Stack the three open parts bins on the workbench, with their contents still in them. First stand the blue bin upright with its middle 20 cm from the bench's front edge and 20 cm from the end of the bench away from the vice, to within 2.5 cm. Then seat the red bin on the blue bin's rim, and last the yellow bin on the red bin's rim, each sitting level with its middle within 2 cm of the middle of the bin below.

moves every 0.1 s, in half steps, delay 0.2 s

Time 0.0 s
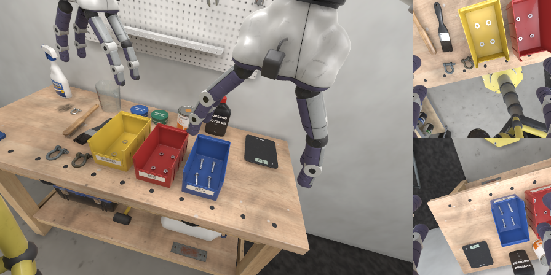C539 R536559325500600500411500545202t529383735i529616735m471616735r471384735e544498209 L428563403500600500589500455201t529617735i529383734m471383734r471617734e318517381

hold
R500494500e510502503 L500494500
R500480500e527500505 L500480500e499474492
R500464500e537492510 L500464500e498454486
R502452498e536484512 L502452498e500446486
R500452500e530484513 L500450500e501448490
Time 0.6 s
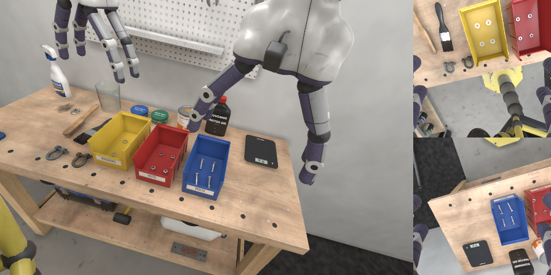C539 R536554325500600500411500545202t529383735i529616735m471616735r471384735e549497210 L428559403500600500589500455201t529617735i529383734m471383734r471617734e318512380

R500458502e528484513 L500454502e501452492
R500466502e530486513 L500464500e497456494
R500480500e531492510 L500480498e496466498
Re521502508
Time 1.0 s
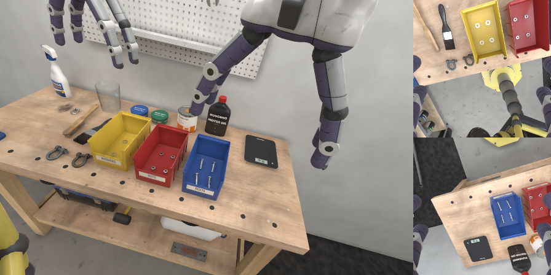C539 R536546325500600500411500545202t529383735i529616735m471616735r471384735e553494212 L428550403500600500589500455201t529617735i529383734m471383734r471617734e319503378

hold
hold
R500496500
hold
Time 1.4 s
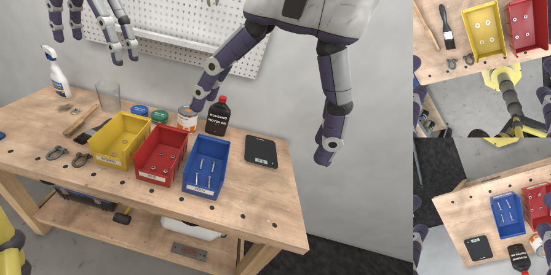C539 R536544325500600500411500545202t529383735i529616735m471616735r471384735e558493213 L428548403500600500589500455201t529617735i529383734m471383734r471617734e318499378

hold
L498500502
L496500502
L494500503500498498500
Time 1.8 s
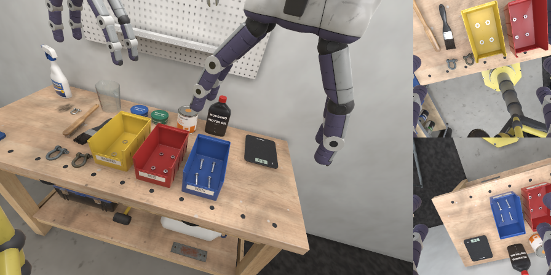C539 R536544325500600500411500545202t529383735i529616735m471616735r471384735e558493213 L428548403500600500589500455201t529617735i529383734m471383734r471617734e318499378

L491502505500496498500
L487504506500496498500
L487504506500496498500
L485504508500494498500
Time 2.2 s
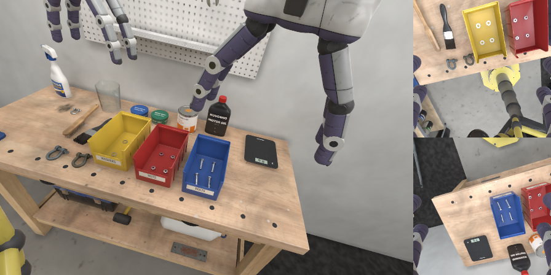C539 R536544325500600500411500545202t529383735i529616735m471616735r471384735e558493213 L426548404501600500590499457201t529617735i529383734m471383734r471617734e316500378

L481504508500494498500e481510494
L479506511500494496500e477512495
L479506511500492496500e476516499
L475508511498492496500e474518499
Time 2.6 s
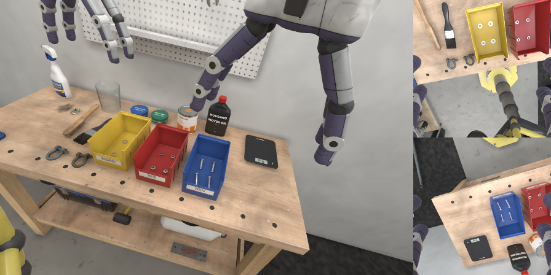C539 R536544325500600500411500545202t529383735i529616735m471616735r471384735e558494213 L423550405503600499592497460201t529617735i529383734m471383734r471617734e312503378

L475512511498492496500
L475512511500492496500
L473514511500490496500
L471514511498490496500e470528500
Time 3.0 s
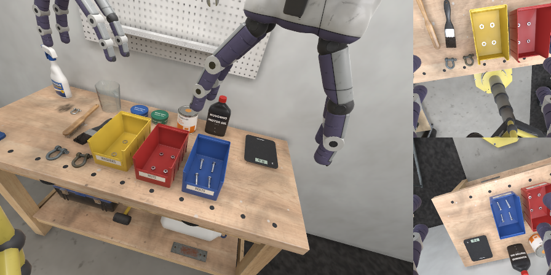C539 R536544325500600500411500545202t529383735i529616735m471616735r471384735e558493213 L417552408508600498594492467201t529617735i529383734m471383734r471617734e304509378

L473516511498490496500e470528500
L473520509498490496500e470532502
L473522509496492496500e470534504
L475524509495492495500e470538504
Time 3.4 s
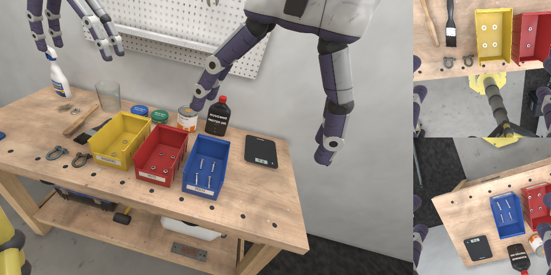C539 R536544325500600500411500545202t529383735i529616735m471616735r471384735e558493213 L411556410512599497596488475201t529617735i529383734m471383734r471617734e297517379

L477524511495490495500
L479526509495490495500
L481528506495492495500
L483530506496492496500
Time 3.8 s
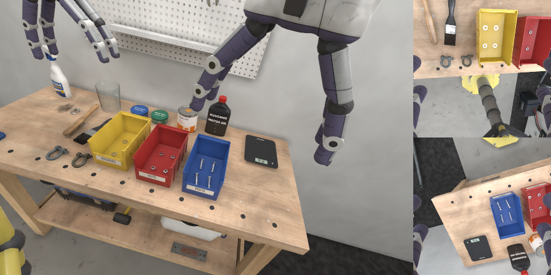C539 R536544325500600500411500545202t529383735i529616735m471616735r471384735e558494213 L406560412517598495597482482201t529617735i529383734m471383734r471617734e291524380

L487530506496492496500
L492532503495492495500
L494534503495492495500
R498500500 L496534500493494495500
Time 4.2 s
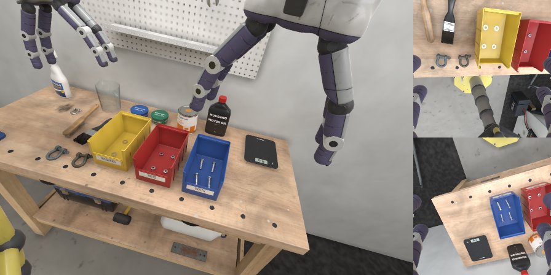C539 R536544324500600500411500545202t529383735i529616735m471616735r471384735e558493213 L403567413523597492597477489201t529617735i529383734m471383734r471617734e286536383

L502534498493496495500
L508534497493496495500e494548519
L510534497494496497500e499550522
L513534494494496497500e503550524
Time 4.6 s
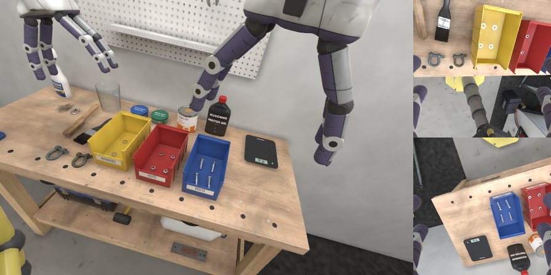C539 R536544324500600500411500545202t529383735i529616735m471616735r471384735e558493213 L404576413529595489595470496201t529617735i529383734m471383734r471617734e282551387

L517534492496496496500e505552526
L521530489496498496500e507552527
L525530487496500496500e513548529
L528530485494500497500e520548532
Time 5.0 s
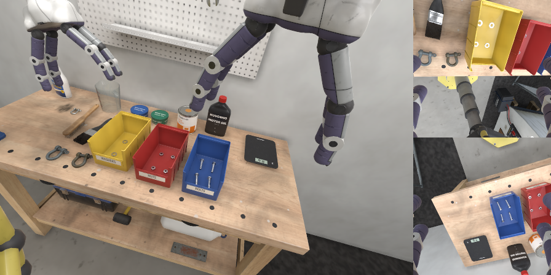C539 R536544324500600500411500545202t529383735i529616735m471616735r471384735e558493213 L407582411532594486594467500201t529617735i529383734m471383734r471617734e282560391

L530528482494500497500e522552534
L532524482496502496500e522548532
L536522480498502496500e530544535
L538520479498502496500e532540534
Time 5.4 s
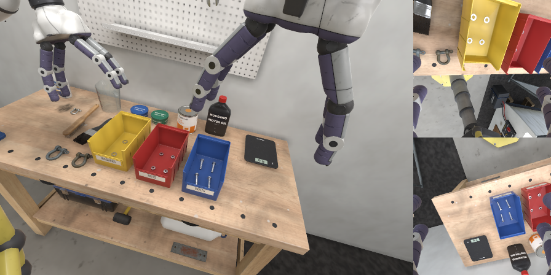C539 R536544324500600500411500545202t529383735i529616735m471616735r471384735e558493213 L415589407536592482593464501201t529617735i529383734m471383734r471617734e287573398

L540516477e536534534
L539514475498504498500e536528532
L539514473498504498500
L539512473498504498500
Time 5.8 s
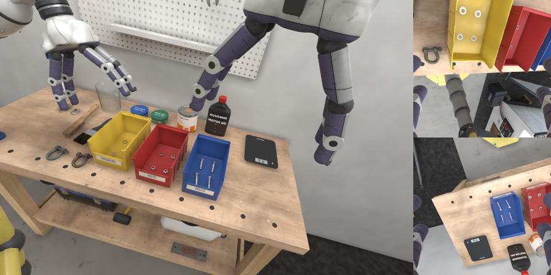C539 R536544324500600500411500545202t529383735i529616735m471616735r471384735e557493214 L423593402537591481593462500201t529617735i529383734m471383734r471617734e294581406

L541510469498504498500e537520526
Re504498498 L541508469500504498500e535508524
L539506469502504498500e535506520
L540506465502506498500e541506523
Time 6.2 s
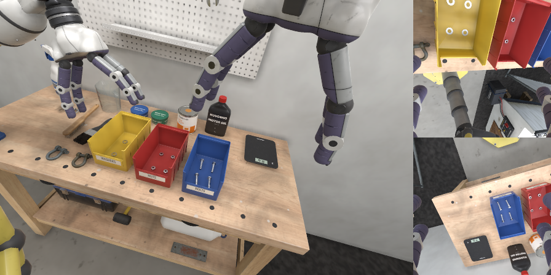C539 R536544325500600500411500545202t529383735i529616735m471616735r471384735e557493213 L431595396537590479592462499201t529617735i529383734m471383734r471617734e301585411

L540504467502506500500e541502523
L535502470502504500500e541498521
L530502468502504500500e534496518
L529502468502504500500e532494516
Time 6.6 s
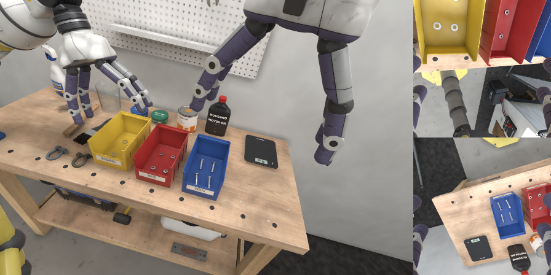C539 R536544324500600500411500545202t529383735i529616735m471616735r471384735e557493214 L440596389536591480592462495201t529617735i529383734m471383734r471617734e313586419

L529500470502504498500e532494514
L527500471504504498500e532492512
L525502471504504500500e530488513
L523500473504504500500e532488512
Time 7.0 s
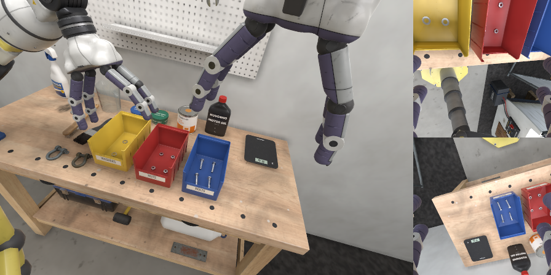C539 R536544324500600500411500545202t529383735i529616735m471616735r471384735e558493214 L446596383536592481592462492201t529617735i529383734m471383734r471617734e319585422

L521498475504504500500e529486511
L519500476e525484507
L517500476502502500500e523486507
L516500478504502500500e523488507
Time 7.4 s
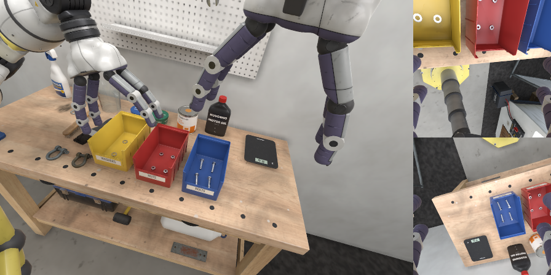C539 R536544324500600500411500545202t529383735i529616735m471616735r471384735e557493214 L450597377534593484592464488201t529617735i529383734m471383734r471617734e327582425

L514500480504502500500e521486506
L512500482504502500500e519484504
L512500482504502500500e519484504
L510500485502502500500e519490504
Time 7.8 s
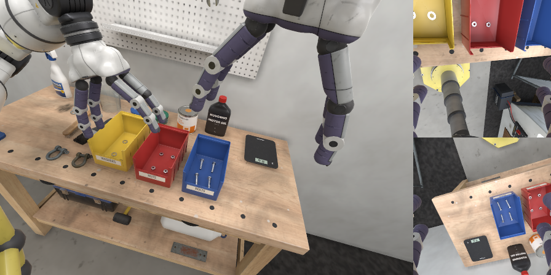C539 R536544324500600500411500545202t529383735i529616735m471616735r471384735e558493214 L454597372534593487592464486201t529617735i529383734m471383734r471617734e333579427

L507500487502502500500e512492503
L507500489502502500500e512492503
L505500491502502500500e508492501
L505500493e506490499
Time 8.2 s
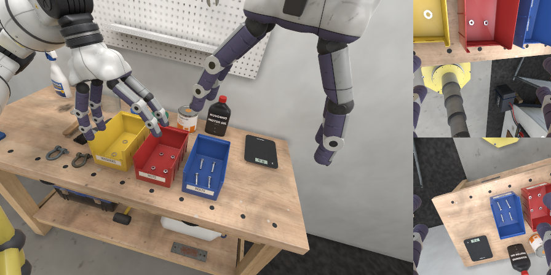C539 R536544324500600500411500545202t529383735i529616735m471616735r471384735e558494214 L456597369533594489592465483201t529617735i529383734m471383734r471617734e338576428

L503500494500500500500
hold
L502500498502500500500
L502500498
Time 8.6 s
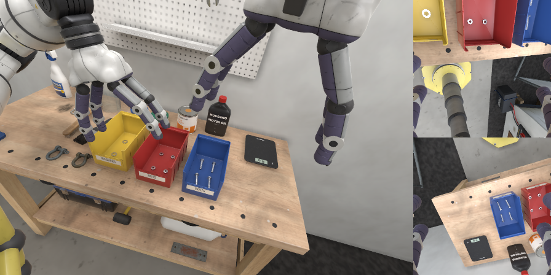C539 R536544324500600500411500545202t529383735i529616735m471616735r471384735e558493214 L457597368533594490592466483201t529617735i529383734m471383734r471617734e339574428

hold
hold
R509500489 L515502504500500502500t500498500i500503500m500503500r500497500
R520500478 L533506510500500504500t500488500i500512500m500512500r500488500
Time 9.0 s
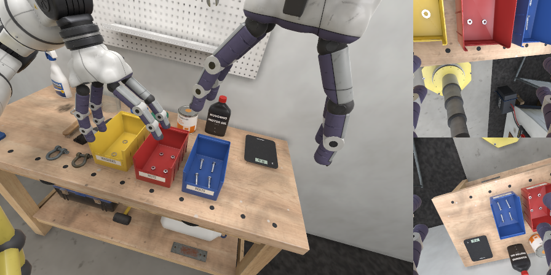C539 R536544324500600500411500545202t529383735i529616735m471616735r471384735e558493213 L457597367533594490592466482201t529617735i529383734m471383734r471617734e340574428

R534500462 L558512513501500508500t500488500i500512500m500512500r500488500
R543500451 L573514518503500512500t500490500i500511500m500511500r500489500
R549500440 L587516522506500515500t500494500i500511500m500511500r500489500e618478512
R553500437 L595516523508500517500t500495500i500511500m500511500r500489500
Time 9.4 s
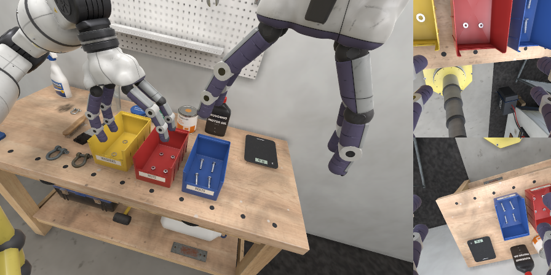C539 R541544318500600500411500545202t529383735i529616735m471616735r471384735e561494209 L466599370529595490594470482184t529605735i529395735m471395735r471605735e349573430

R548498442 L599516523508500519500t500495500i500504500m500504500r500496500
R541500451 L599518523510500519500t500493500i500503500m500503500r500497500e615450488
R528500464 L598518525510500517500t500500501i500507501m500507501r500493501e596422477
R517500476 L595514523510500515500t500488502i500527502m500527502r500473502e585420472
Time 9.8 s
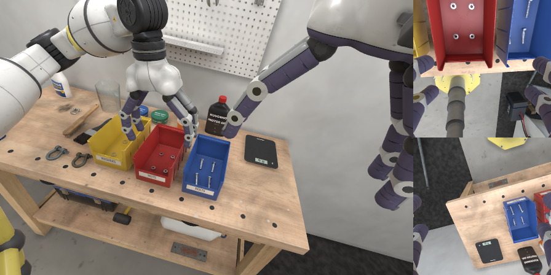C539 R553544304500600501411500545202t529383735i529616735m471616735r471384735e570496192 L488603376511599494597488480165t529596735i529405735m471405735r471595735e383566431

R507500491 L596518525509498509500t500499500i500503500m500503500r500497500e583438470
L594522527509498505500t500482500i500518500m500518500r500482500e580468475
R498502502 L592528527t500503498i500485498m500485498r500515498e572494479
L588532526505500495500
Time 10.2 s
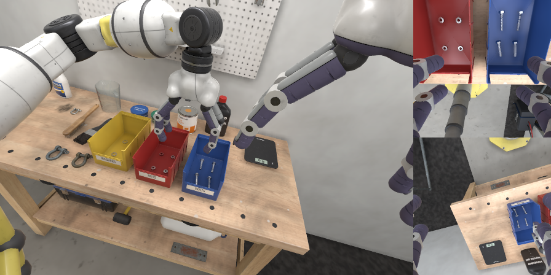C539 R555544301500600500411500545202t529383735i529616735m471616735r471384735e571496190 L509607382498600497598502480143t529588736i529420736m471420736r471580736e404554425

R500500498 L575538519
L558542515
L535538510t500501500
L515528504
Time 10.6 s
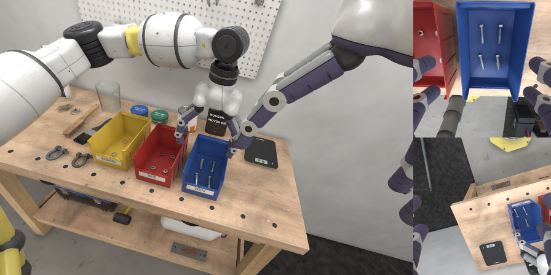C539 R555544301500600500411500545202t529383735i529616735m471616735r471384735e571496190 L524614386497600498598503480158t529592735i529408735m471408735r471592735e415556422

L504514502
hold
hold
L502512500
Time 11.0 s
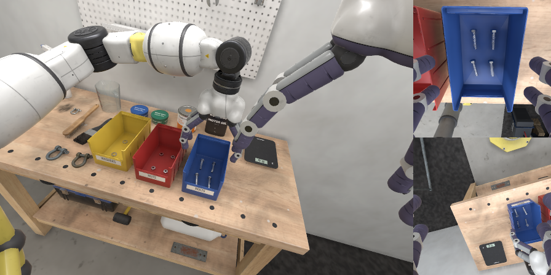C539 R555544301500600500411500545202t529383735i529616735m471616735r471384735e571496190 L527620387499600499598501480160t529593735i529407735m471407735r471593735e418559422

L502528500
L502544502
L502550502
L500550500
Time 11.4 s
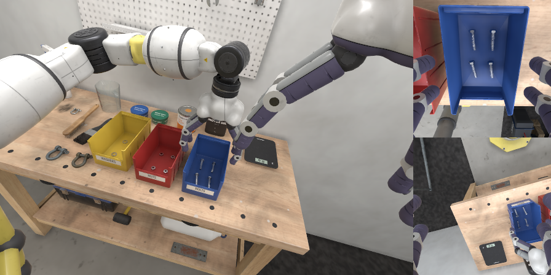C539 R555544301500600500411500545202t529383735i529616735m471616735r471384735e571496190 L528625387500600500598500480160t529593735i529407734m471407734r471593735e417561422

L500542498
L500532500
L500522500
L500512500
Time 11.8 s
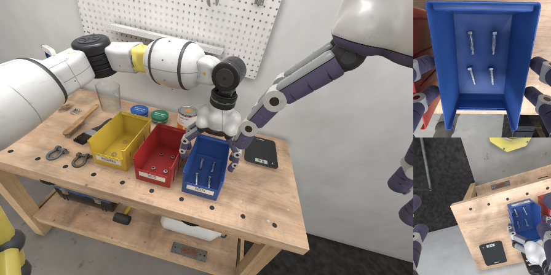C539 R555544301500600500411500545202t529383735i529616735m471616735r471384735e571496190 L528634387500600500598500480160t529593735i529407734m471407734r471593735e417566424

hold
hold
hold
Lt500487500i500512500m500512500r500488500
hold
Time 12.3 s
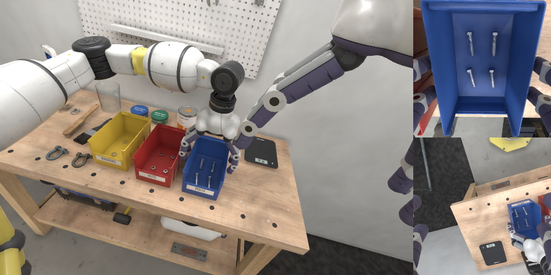C539 R555544301500600500411500545202t529383735i529616735m471616735r471384735e571496190 L528636387500600500598500480160t529593735i529407734m471407734r471593735e417567424

Li500512500m500512500r500488500
Lt500501501i500507501m500507501r500494501
Lt500490501i500523501m500523501r500478501
Lt500478500i500538499m500538499r500463499
L500494500t500473500i500542498m500542498r500456498
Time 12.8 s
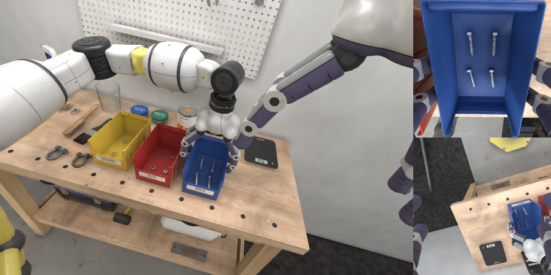C539 R555544301500600500411500545202t529383735i529616735m471616735r471384735e571496190 L528636387500600500598500480145t529586735i529415734m471415734r471585734e417567424

L500484500
L500470500e498478496
L500458500i500540498
L500452500
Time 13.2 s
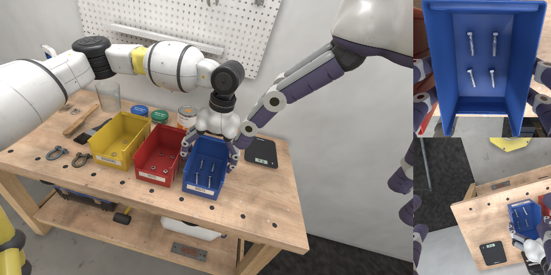C539 R555544301500600500411500545202t529383735i529616735m471616735r471384735e571496190 L528635387500600500598500480142t529585735i529417735m471417735r471585735e417566424

L500462500
L500478500
hold
L500496500
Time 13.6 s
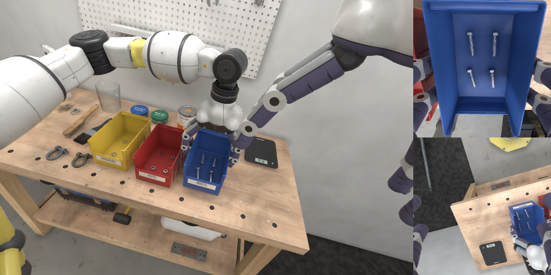C539 R555544301500600500411500545202t529383735i529616735m471616735r471384735e571496190 L528626387500600499598500480142t529585735i529417735m471417735r471585735e417561423

hold
hold
L514498496
L533498492
L555498486
